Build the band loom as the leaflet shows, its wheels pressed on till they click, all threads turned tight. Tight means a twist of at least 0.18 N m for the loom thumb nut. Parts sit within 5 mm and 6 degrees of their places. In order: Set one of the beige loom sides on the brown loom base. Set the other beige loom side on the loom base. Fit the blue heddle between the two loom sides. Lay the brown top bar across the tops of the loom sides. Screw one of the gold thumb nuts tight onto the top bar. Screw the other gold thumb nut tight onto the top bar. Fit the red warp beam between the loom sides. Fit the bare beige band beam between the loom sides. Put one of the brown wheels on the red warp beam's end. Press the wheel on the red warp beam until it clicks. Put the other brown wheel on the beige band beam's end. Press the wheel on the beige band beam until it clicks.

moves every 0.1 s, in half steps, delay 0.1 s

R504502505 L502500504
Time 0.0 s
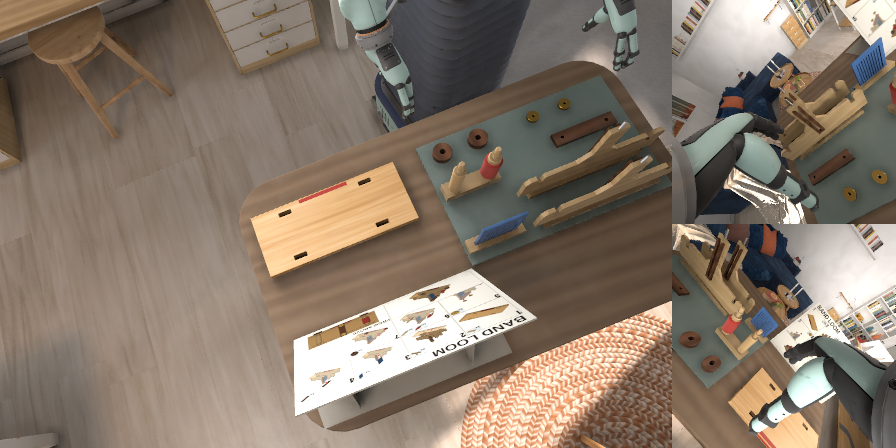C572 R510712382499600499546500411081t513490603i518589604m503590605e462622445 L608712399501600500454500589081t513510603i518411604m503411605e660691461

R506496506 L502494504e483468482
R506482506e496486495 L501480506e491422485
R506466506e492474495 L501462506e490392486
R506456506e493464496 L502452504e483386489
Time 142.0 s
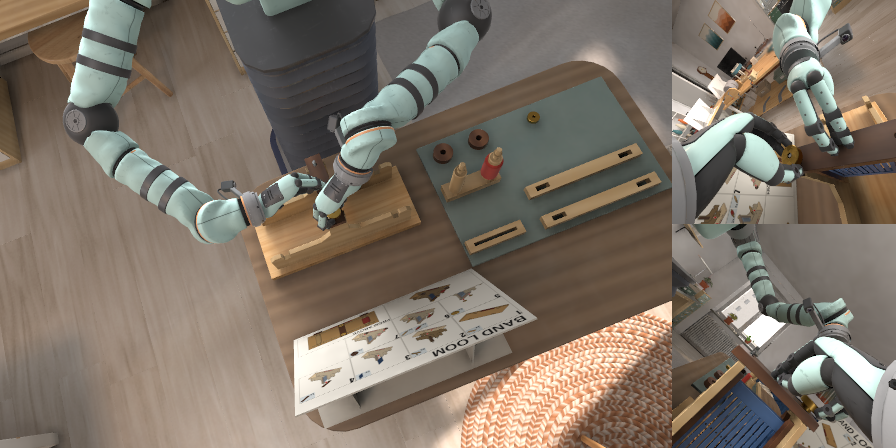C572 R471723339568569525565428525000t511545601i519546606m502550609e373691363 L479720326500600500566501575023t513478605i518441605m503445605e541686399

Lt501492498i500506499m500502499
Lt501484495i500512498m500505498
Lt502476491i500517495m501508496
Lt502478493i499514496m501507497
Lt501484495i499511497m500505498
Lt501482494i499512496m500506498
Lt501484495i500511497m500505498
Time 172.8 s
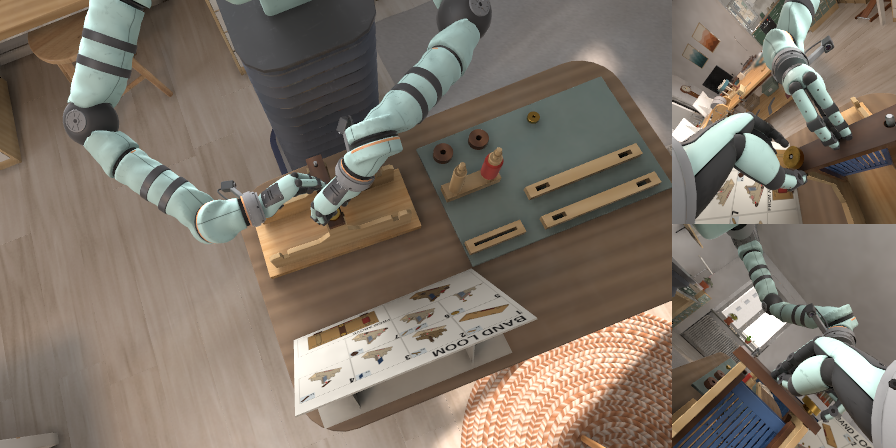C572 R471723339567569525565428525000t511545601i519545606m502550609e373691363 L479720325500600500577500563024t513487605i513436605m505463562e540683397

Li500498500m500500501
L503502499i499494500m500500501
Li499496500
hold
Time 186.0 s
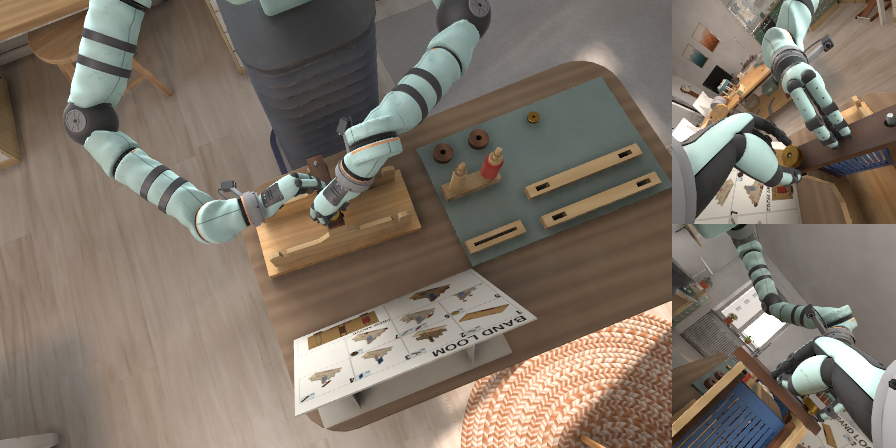C572 R471723339568569525565428525000t511545601i519545606m502549609e373691363 L479720325500600500577500563019t509482605i517438605m505463559e539683397

Lt504493499i497507499
Lt502486497i501514497
Lt501482496i502518496
Lt497485496
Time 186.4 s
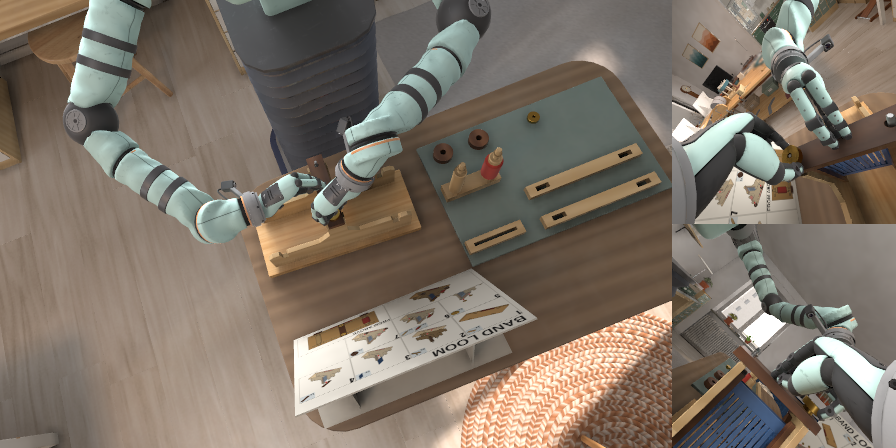C572 R471723339568569525565428525000t511545601i519545606m502549609e373691363 L479720325500600500577500563012t514477604i513442605m505463559e539683397

hold
Li503515496
Lt497486496
Lt497485496
Li503516495
Li503516495
hold
Lt497484496i503516495
Lt499487497i502513496
Lt497496499i502505499
Lt495504500i503497500
Lt494505500i502496500
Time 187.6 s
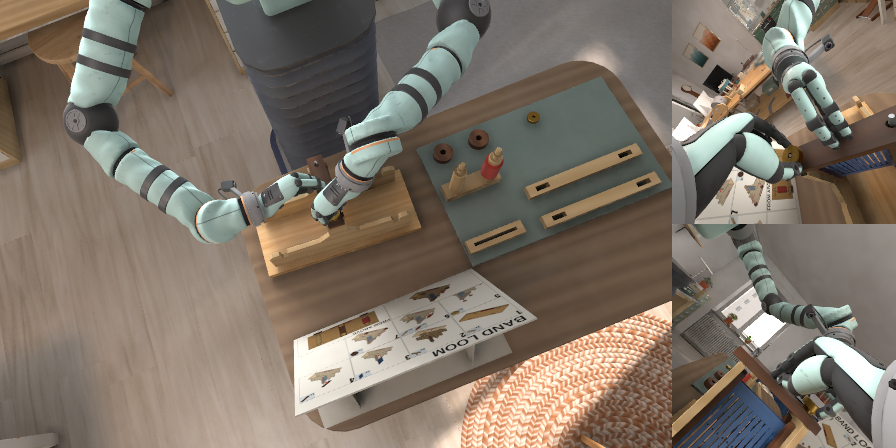C572 R471723339568569525565428525000t511545601i519545606m502549609e373691363 L479720325500600500577500564012t513477605i516442605m505463559e540683397

Lt496505500i500497500
Lt501503500i497498500
Lt504502500i496499500
Lt501500500i499500500
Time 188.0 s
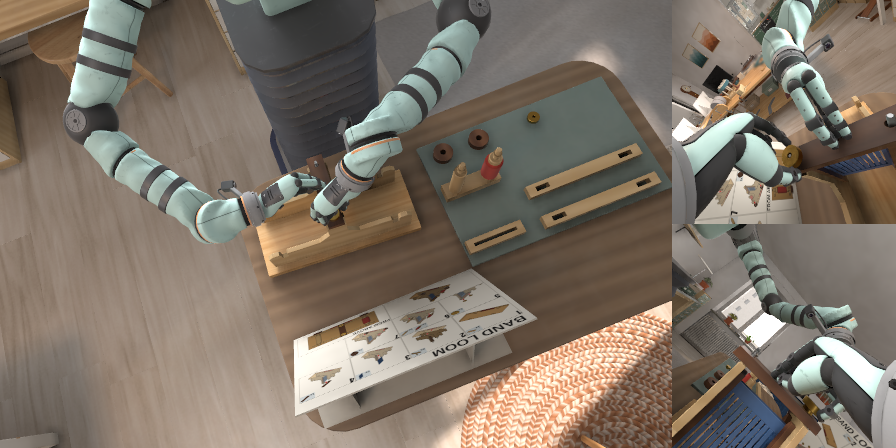C572 R471723339568569525565428525000t511545601i519545606m502549609e373691363 L479720325500600500577500563018t508482605i517438606m505463559e540683397

Li499500500m500500501
Lt502501500i498500500m500500503
hold
Lt502493500i498503500
Lt501492499i499505500
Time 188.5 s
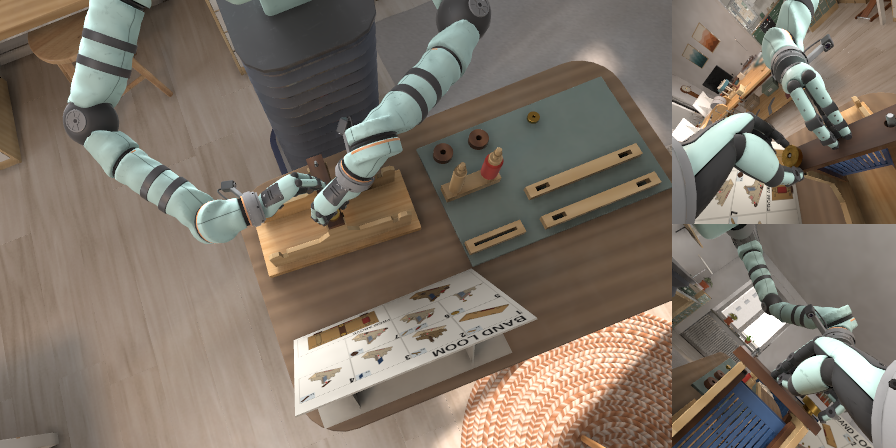C572 R471723339568569525565428525000t511545601i519545606m502549609e373691363 L479720325500600500577500563020t512483605i513438606m505463561e539683397

Li500506500
Li500506500
Lt501488497i502511497
Lt503471489i504527489m500500498
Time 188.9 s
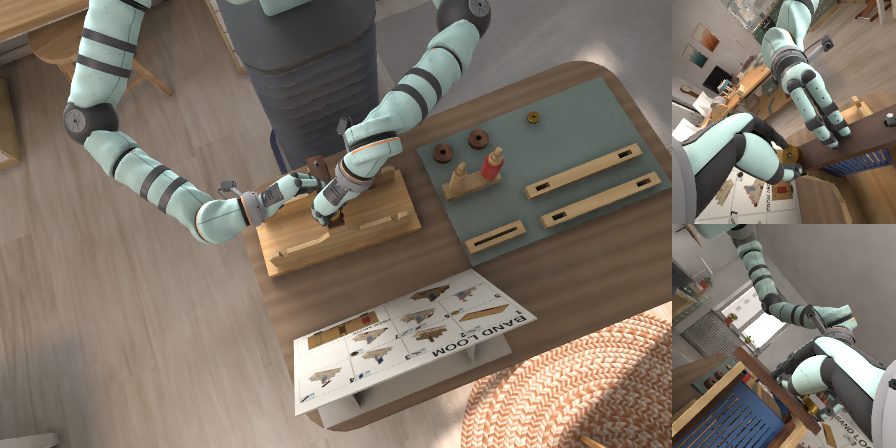C572 R471723339568569525565428525000t511545601i519545606m502549609e373691363 L479720325500600500577500563013t513478605i512441606m505463562e540683397

Lt506458476i508540476m500500497
Lt506457474i506541474
Li500539475m500500497
Li504539475m500500497
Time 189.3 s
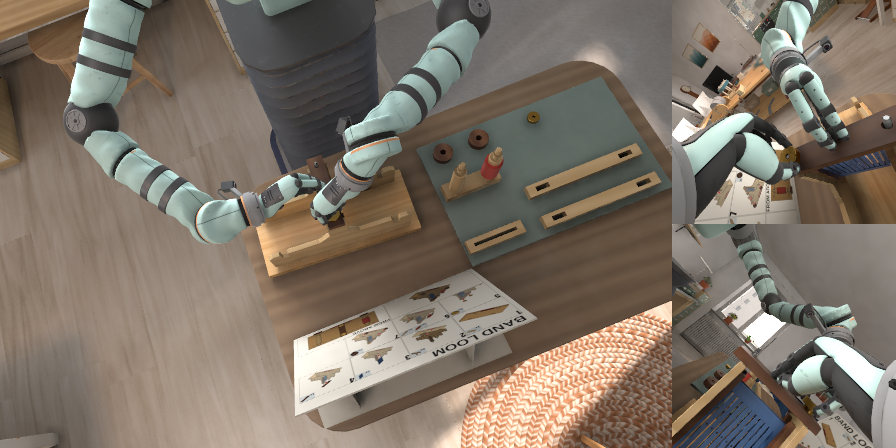C572 R471723339568569525565428525000t510545601i519545606m502549609e373691363 L478720325500600500577500563009t511475604i516444605m505463559e540683397

L504498498
L503498499m500500497
hold
hold
L503496499m500500498
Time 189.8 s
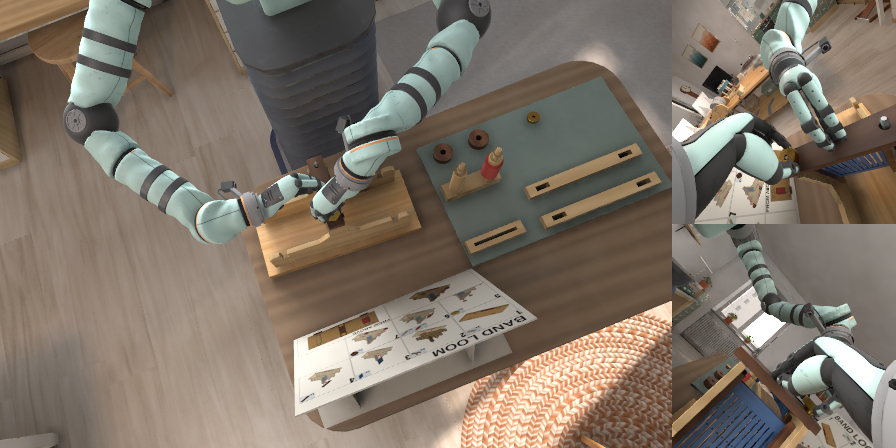C572 R471723339568569525565428525000t510545601i519545606m502549609e373691363 L478720326500600500577500563008t510474604i515444605m505463555e540683398

hold
hold
L503498499
hold
hold
L503496499
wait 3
L503498499
hold
hold
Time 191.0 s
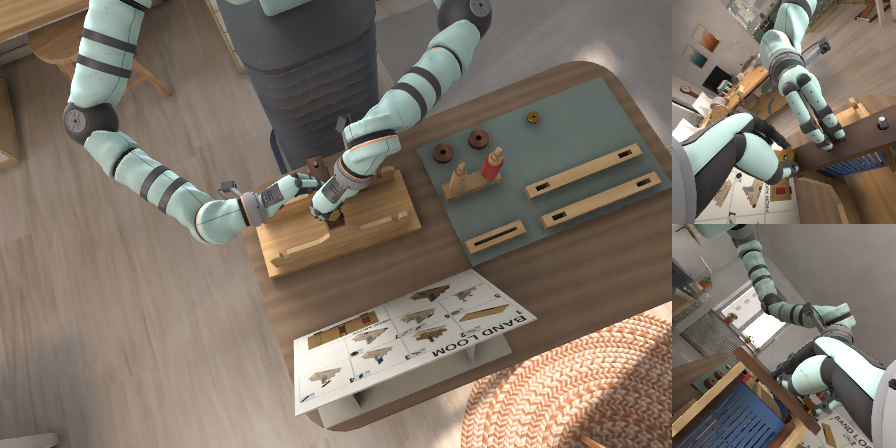C572 R471723339568569525565428525000t511545601i519545606m502549609e373691363 L478720326500600500577500563008t510474604i514444605m505463554e540684398

L503496499
hold
hold
hold
L503498499
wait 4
L503496499498502499500
L503496499498506499500
L501498498500508500500
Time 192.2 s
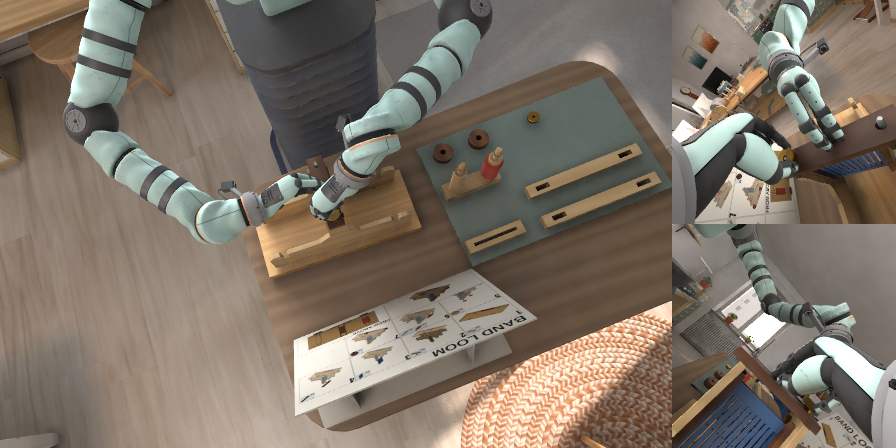C572 R471723339568569525565428525000t511545601i519545606m502549609e373691363 L478720326500600500578500562007t510473604i514444605m505463554e540684398

L502498497500508500500
L503496499500508500500
L503496499500508500500
L501498498500506500500
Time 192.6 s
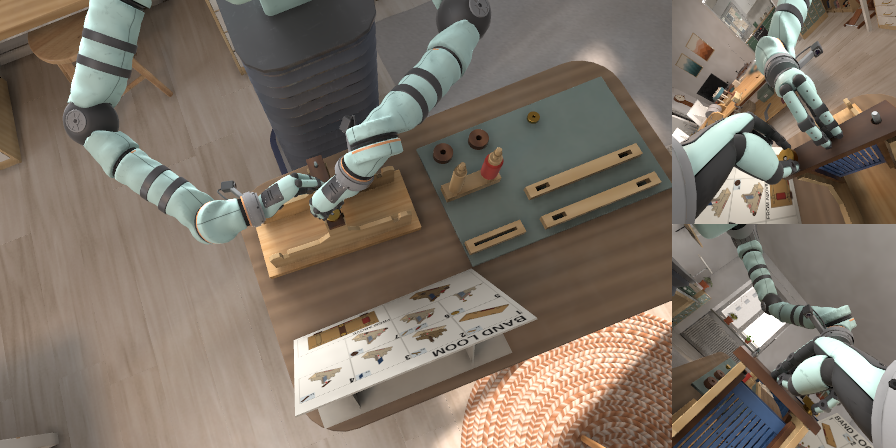C572 R471723339568569525565428525000t511545601i519545606m502550609e373691363 L478720326500600500582500557007t512473604i514444605m505463554e540684398

L501498498500506500500
L503496499500508500500
L503496499500508500500
L501498498500508500500
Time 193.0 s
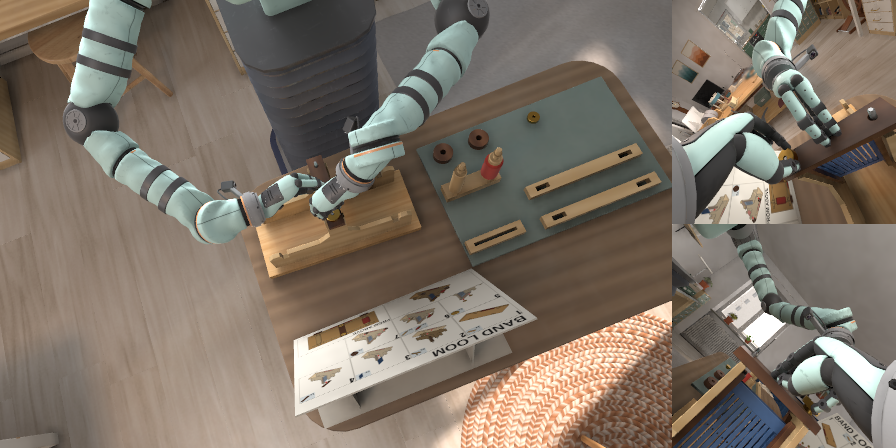C572 R471723339568569525565428525000t511545601i519545606m502550609e373691363 L478720326500600500585500553007t513473604i514444605m505463554e539683397

L501498498500508500500
L503496499498508499500t505461475m500499499
L503496499500508500500
L502498497500508500500
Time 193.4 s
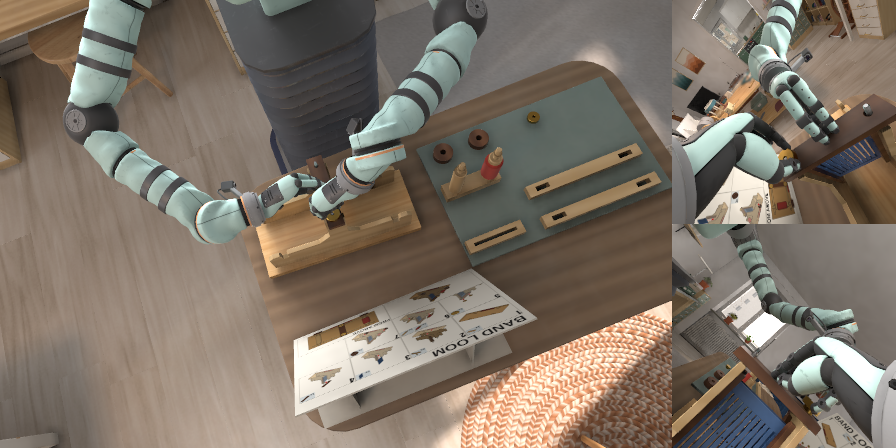C572 R471723339568569525565428525000t511545601i519545606m502549609e373691363 L478720326500600500588500547007t514473604i514444605m505462553e538683397

L502498497500508500500
L503496499500508500500t503461475i507539475
L503496499500508500500
L501498498500508500500
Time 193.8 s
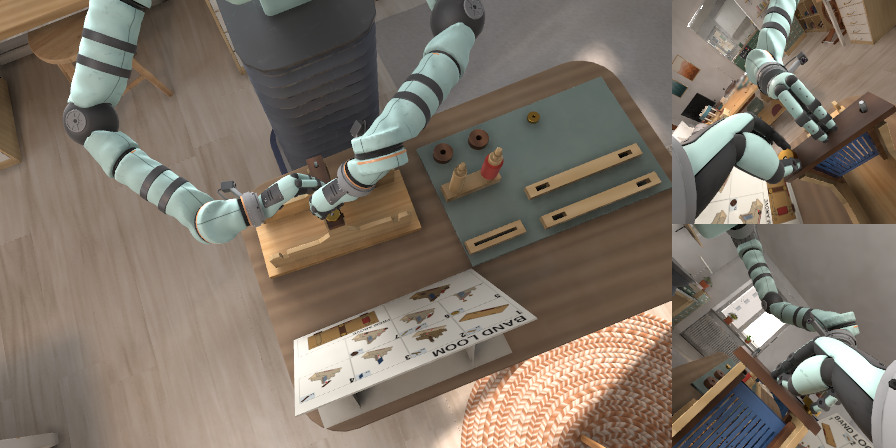C572 R471723339568569525565428525000t511545601i519545606m502549609e373691363 L478720326499600500591501542007t514473604i513444605m505462553e537683396

L501498498500508500500
L504496498498506499500t502461475i507538475
L508496495498506499500t503471480i506528480
L505498496500508500500t502473482i506529479
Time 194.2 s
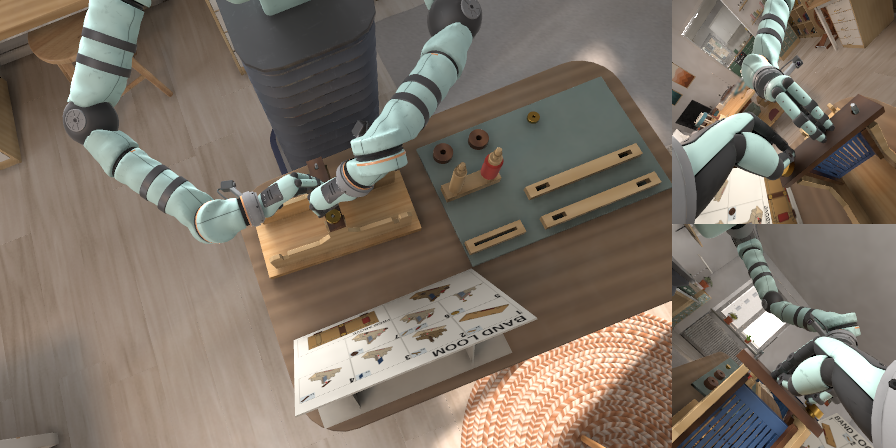C572 R471723339568570525565428525000t510545601i519545606m502549609e373691363 L478720327500600499593501537000t517459598i515455602m505462553e536683396

L505498496500508500500t496509506i498496503m500502510
L505498496500506500500t495508506i499496503
R503498499500500500500 L501498498500500500500t495506505i499497502
L501500498t497500502i500501501m500499503
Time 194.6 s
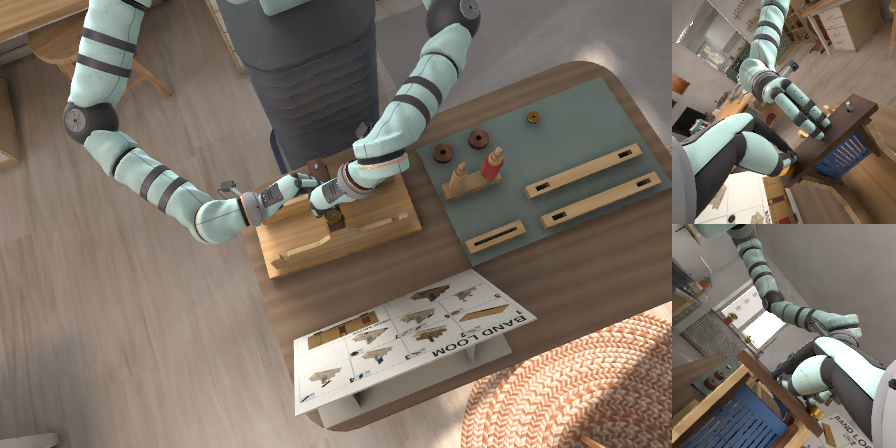C572 R471723339568569525565428525000t510544601i519545606m502549609e373691363 L478720327499600500595501532000t516464603i514453605m505464561e535682396

Li500503501
hold
Li501505500
Lt499486494i502514494m500500499
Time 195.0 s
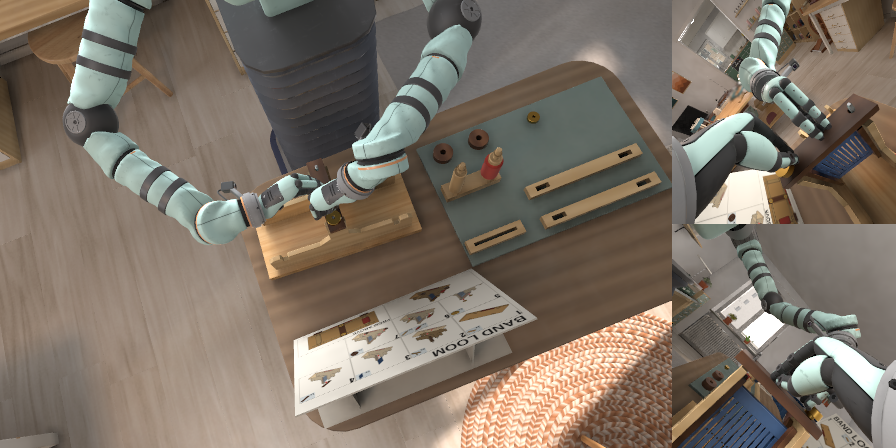C572 R471723339568569525564428525000t511542602i518543605m503546608e373690363 L478720327499600500594501533000t515465605i514453606m505463562e535682396

Lt499491496i502509496
Lt498507500i500493500
Lt498524501i499478501m500500501
Lt497528501i498475501
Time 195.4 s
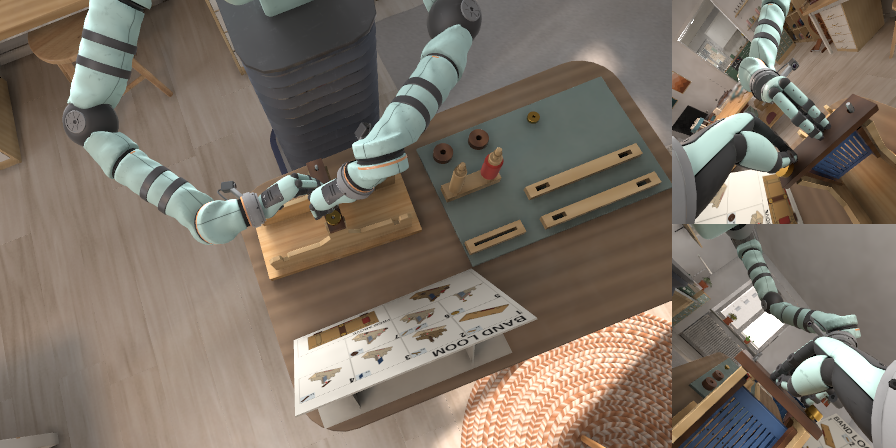C572 R471723339568569525564428525000t510542602i518542605m503545608e373690363 L478720327499600500594501533000t515464604i514455605m506463562e535682396

Lt498527499i499478499
Lt499513499i499491499
Lt500504500
Lt500499500i500501500
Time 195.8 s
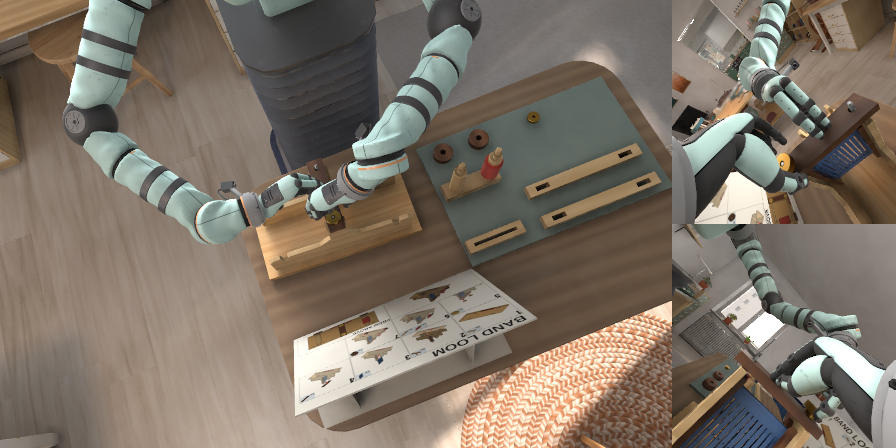C572 R471723339568569525564428525000t511542602i518543605m503545608e373690363 L478720326499600500594501533032t513492604i513431605m506463563e535682396

Lt500498500
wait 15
L501496506
hold
hold
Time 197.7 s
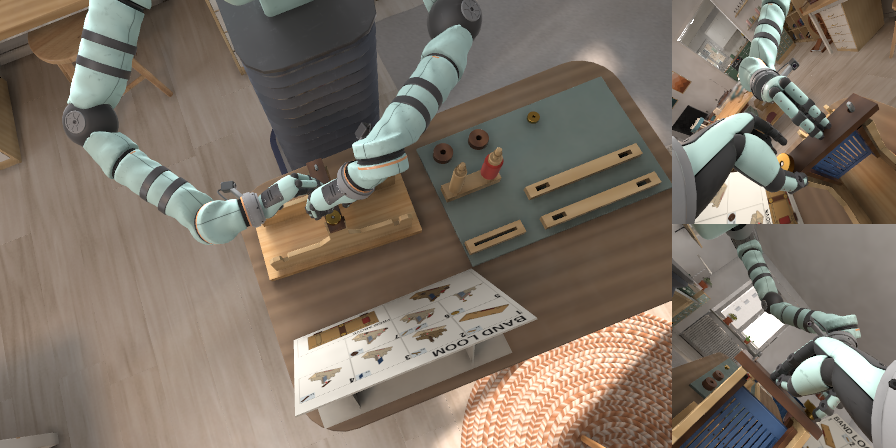C572 R471723339568569525564428525000t511542602i518543605m503545608e373690363 L478720327499600500594501533030t513490604i513432605m506463563e536682396

L501498503500486500500
L501498503500474500500
L503496502500470500500
L502496501500470500500
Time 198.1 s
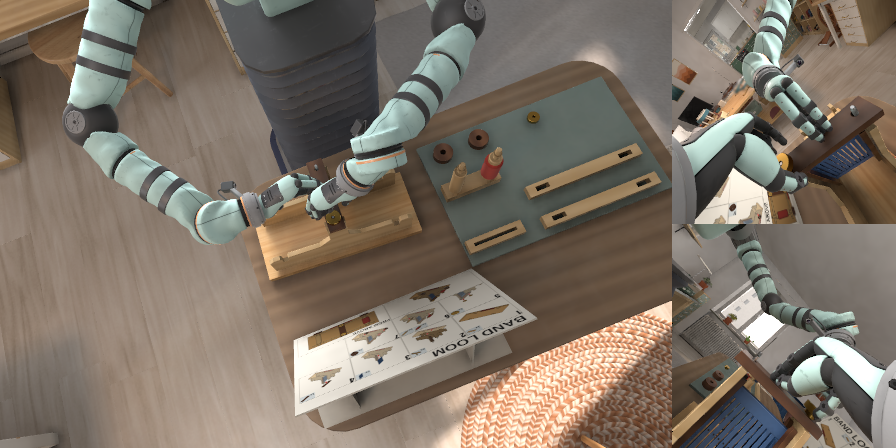C572 R471723339568569525564428525000t511542602i518543605m503545608e373690363 L478720327500600500590500543030t513490604i513432605m506463563e538683397

L502498501499470502500
L501498503499472502500
L501498503500470500500
L501496503500470500500
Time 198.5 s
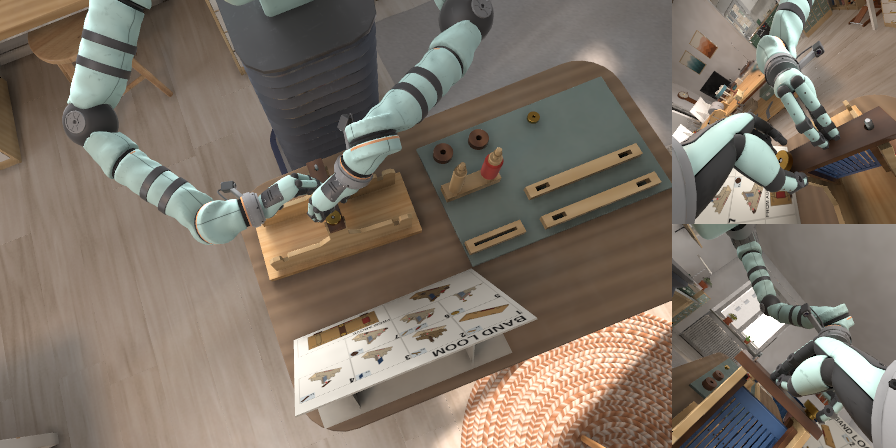C572 R471723339568569525564428525000t511542602i518543605m503545608e373690363 L478720327499600499578501562030t513490604i513432605m506463563e541684398

L501498503500470500500
L501498503500470500500
L502498504500470500500
L503498502500474500500
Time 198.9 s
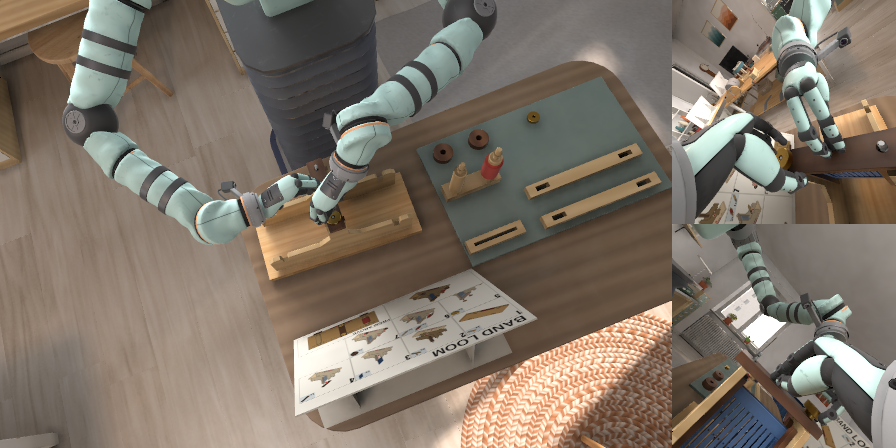C572 R471723339568569525564428525000t511542602i518543605m503545608e373690363 L478720327499600499561501579030t513490604i513432605m506463563e542684399

L502496501500484500500
hold
hold
Lt500497500i500503500
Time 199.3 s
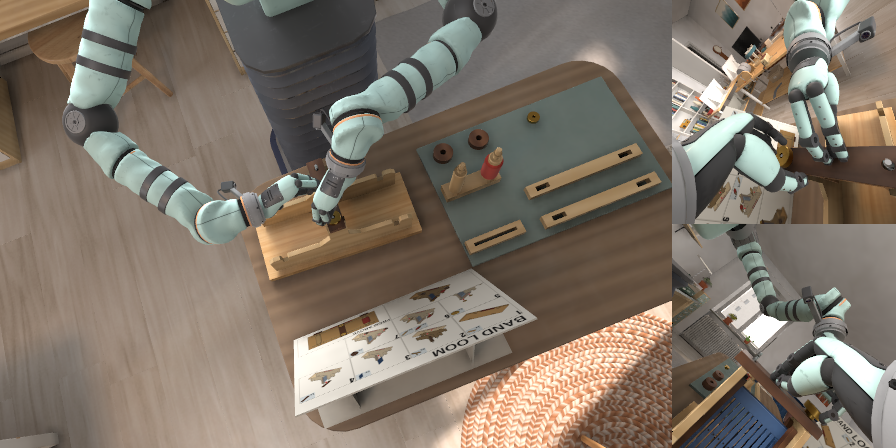C572 R471723339568569525564428525000t511542602i518543605m503545608e373690363 L478720327500600500551501586030t513490604i513432605m506463563e542684399

Lt500495500i500505500
Li500505500
Lt500496500i500505500
Lt500496500i500499500
Lt500496500
Lt500496500
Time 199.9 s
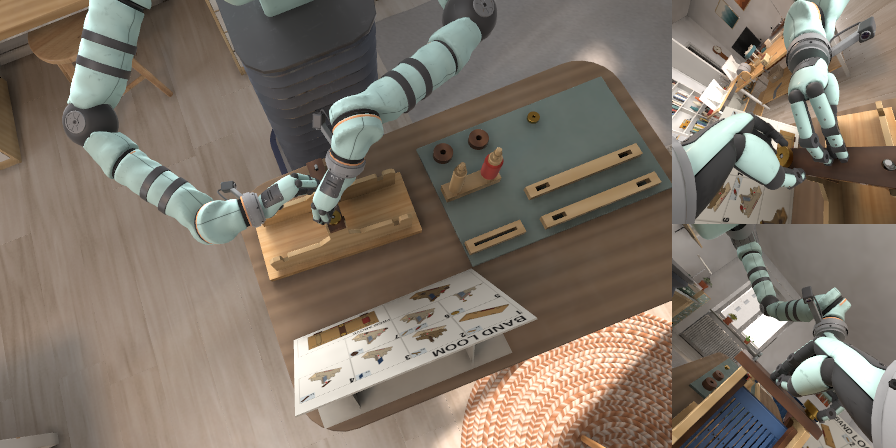C572 R471723339568569525564428525000t511542602i518543605m503545608e373690363 L478720327500600500551501586022t513483604i513434605m506463563e542684399

Lt500496500
Lt500496500
Lt500496500
hold
Lt500497500
Lt500497500
Lt500497500
Lt500497500
Lt500497500
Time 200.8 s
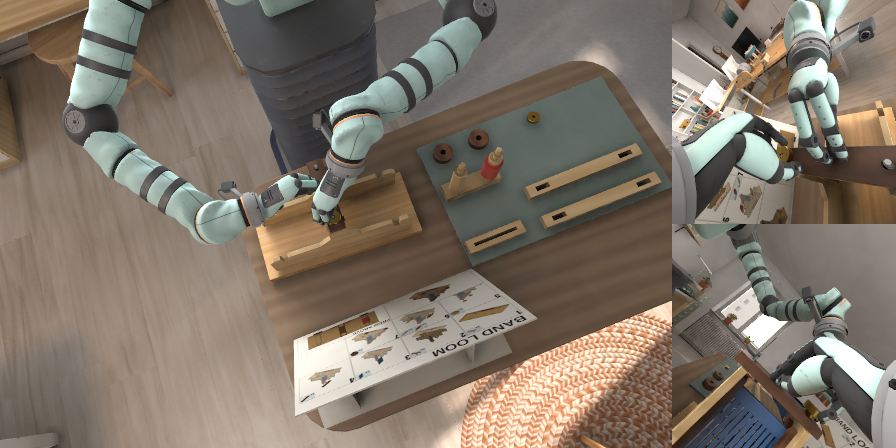C572 R471723339568569525564428525000t511542602i518543605m503545608e373690363 L478720327500600500551501586014t513475604i513434605m506463563e542684399

Lt500497500
Lt499497500
Lt499497500
Lt500497500
Lt500497500
Lt500497500
Lt500497500
Lt500496500
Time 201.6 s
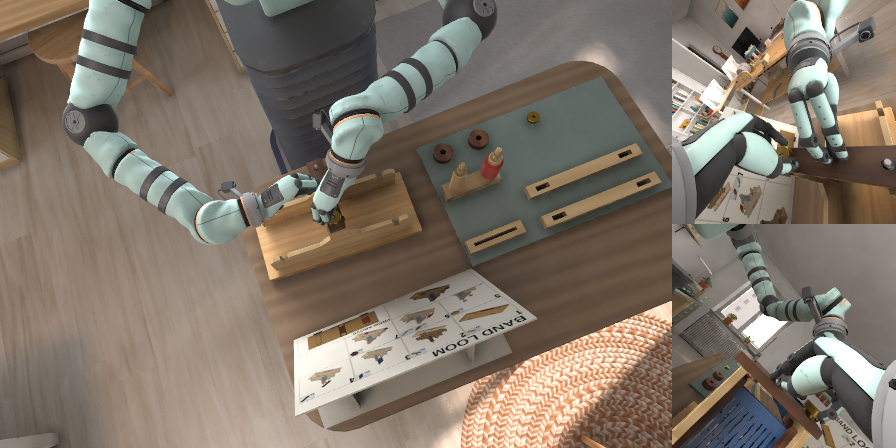C572 R471723339568569525564428525000t511542602i518543605m503545608e373690363 L478720327500600500551501586007t513469604i513434605m506463563e542684399

hold
Lt500496500
Lt500497499i500505500m500500499
Lt502483492i502520496m500500498
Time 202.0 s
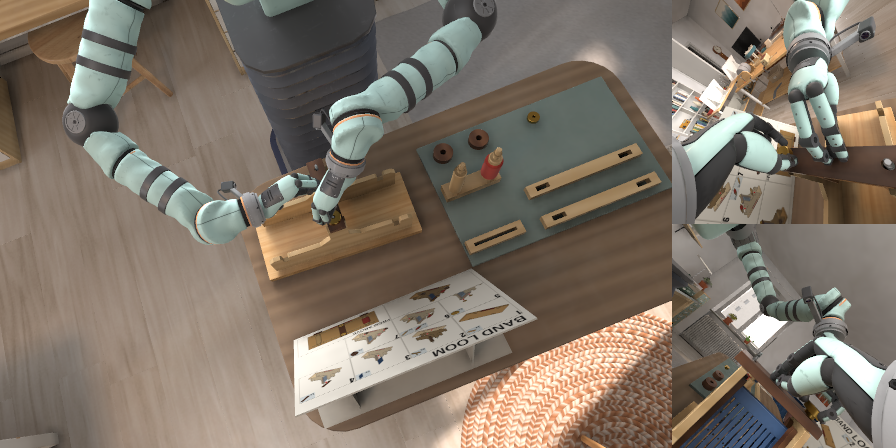C572 R471723339568569525564428525000t511542602i518543605m503545608e373690363 L478720327500600500551501586004t513465605i513434605m506463563e542684399

Lt500499500i500501500m499500500
Lt501489495i501512498m500500499
Lt502479489i503523493m500500497
L503498502t504468477i505536483m500500497
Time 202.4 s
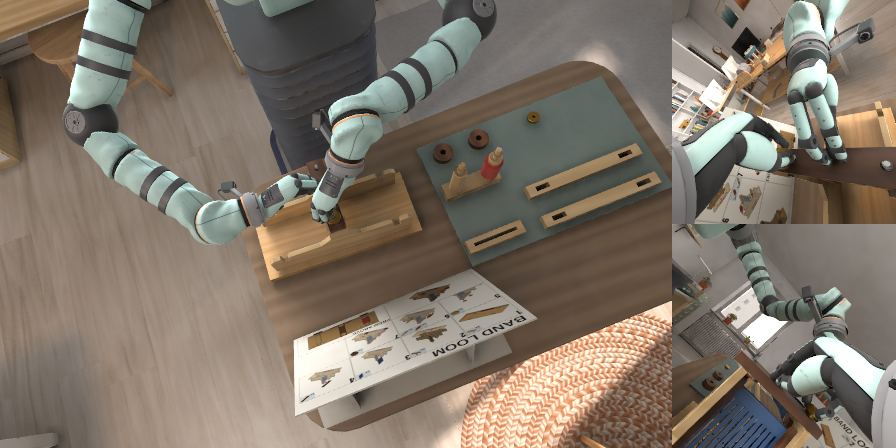C572 R471723339568569525564428525000t510542602i518543605m503546608e373690363 L478720327500600500551501586000t515459602i513439605m505463562e542684399

Lt504469475i506538478m500500497
Lt503474479i504531481m500500497
L503498502
Lt496513506i498497502m500500504
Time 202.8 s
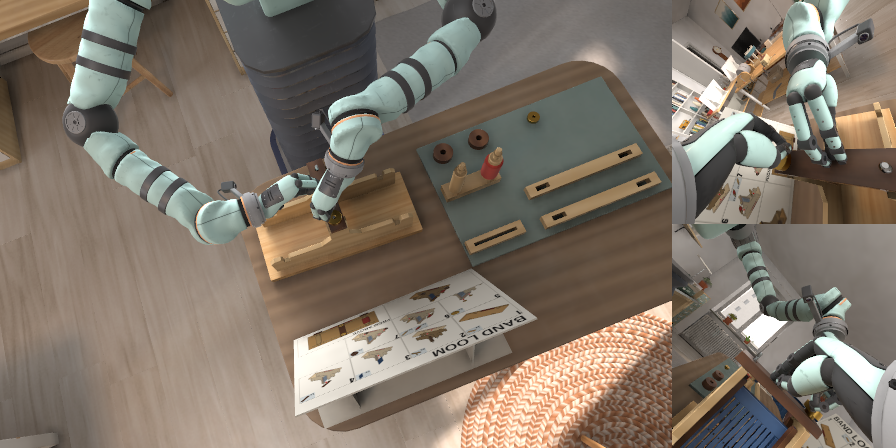C572 R471723339568569525564428525000t510542602i518542605m503546608e373690363 L477720327500600500551501586000t517449598i514448603m505463558e542684399

R502498501500500500500 L501498503t495514506
Li499499502
R501498503 Li500502501m500500502
Li500503501
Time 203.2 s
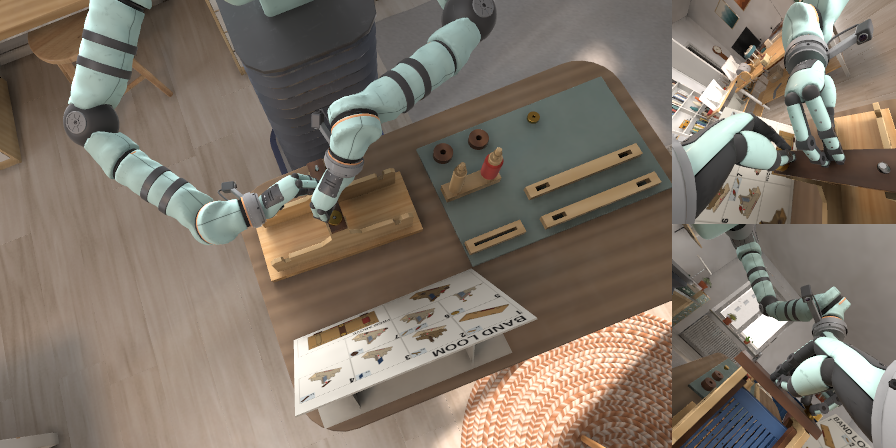C572 R471722339568569525564427525000t511542602i518542605m503544608e373691363 L477720327500600500551501586000t513461604i513446605m505463562e542684399

L503496502i500505500
Lt500502500i500506499
Lt500512500i500500499
Lt500517500i499493499
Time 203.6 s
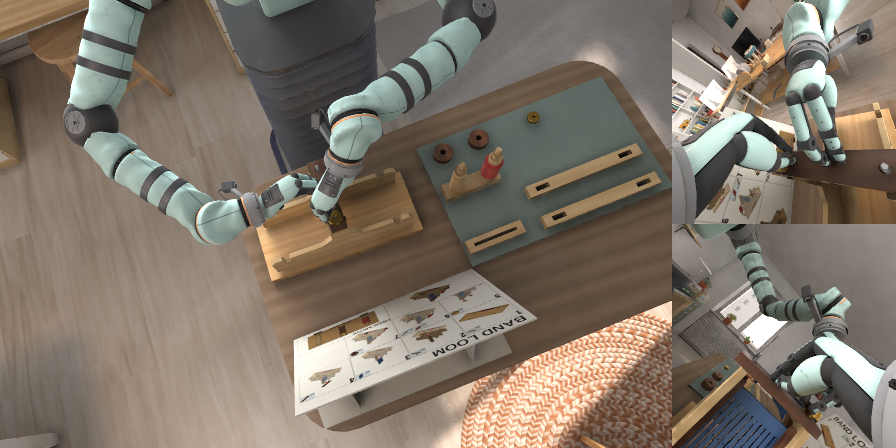C572 R471722339568569525564427525000t511541602i518542605m503544608e373690363 L477720327500600500551501586000t513464604i513449606m505463562e542684399

Lt500521500i500485499
Lt500519500i500480499
Li500481499
Li500492500
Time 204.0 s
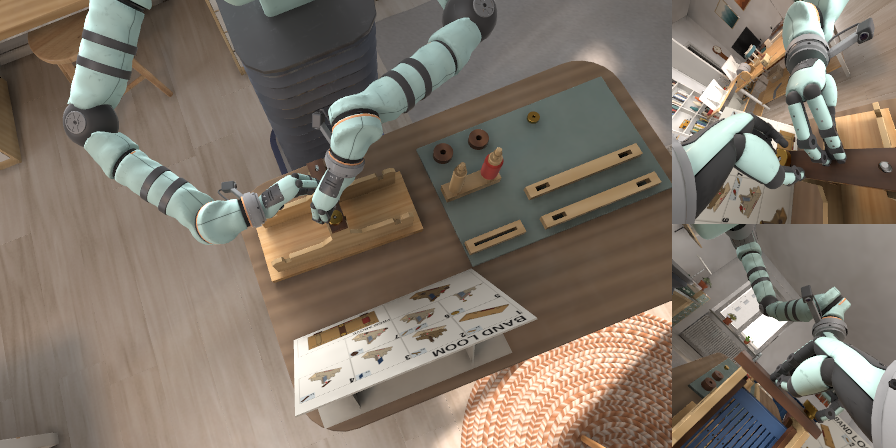C572 R471722339568569525564428525000t511541602i518542605m503544608e373690363 L478720327500600500551500586024t513485605i513433605m505463562e542684399

Rt503500500 Li500501501
Lt500501500i500505501
L501498503
hold
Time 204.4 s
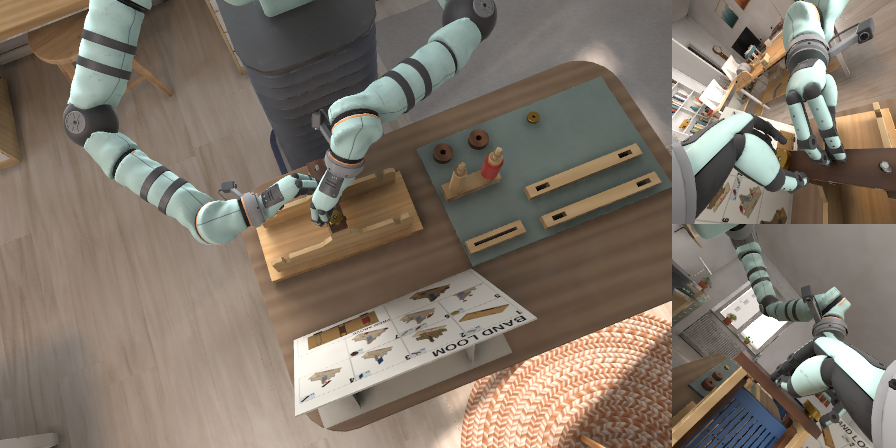C572 R471722339568569525564428525000t511541602i518542605m503544607e373690363 L478720327500600500551501586030t513490605i513431605m505463562e542684399

hold
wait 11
L501496503500494500500
L501496503500488500500
L501498503500486500500
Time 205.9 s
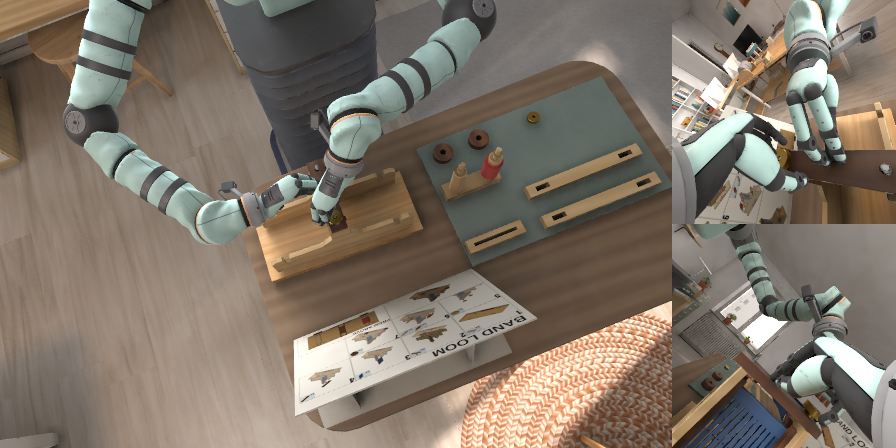C572 R471722339568569525564428525000t511541602i518542605m503544607e373690363 L477720327500600500548500588030t513490605i513432605m505463562e542684399

L501498503500484500500
L501496503500484500500
L501496503500486500500
L502498504499486502500
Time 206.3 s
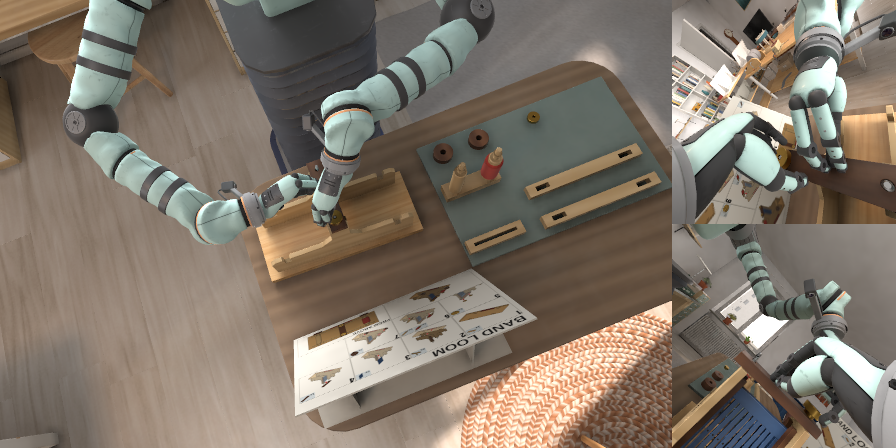C572 R471722339568569525564428525000t511541602i518542605m503544607e373690363 L477720327500600500537500593030t513490605i513432605m505463562e541684398

L502498504499484502500
L501496503500484500500
L502496501500486500500
L502498501500486500500
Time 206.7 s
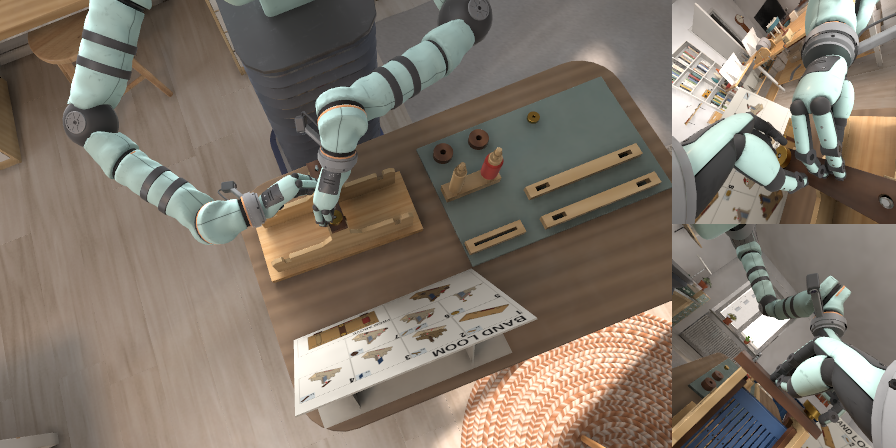C572 R471722339568569525564428525000t511541602i518542605m503544607e373690363 L477720327499600500526501596030t513490605i513432605m505463562e540685398

L501498503500486500500
hold
hold
hold
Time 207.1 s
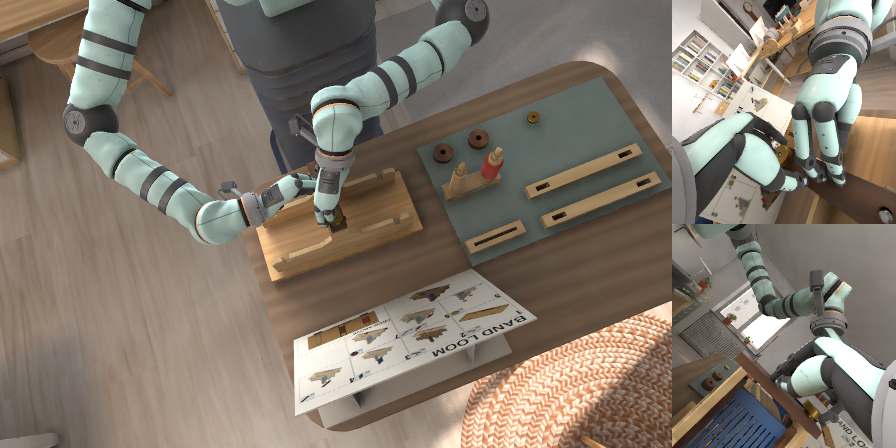C572 R471722339568569525564428525000t511541602i518542605m503544607e373690363 L477720327499600500519501598030t513490605i513432605m505463562e539685398

Lt500496500i500505500
hold
L502496504500498500500t500496500i499500500
Lt500496500i500499500
Lt500496500
Lt500496500
L502498501t500496500
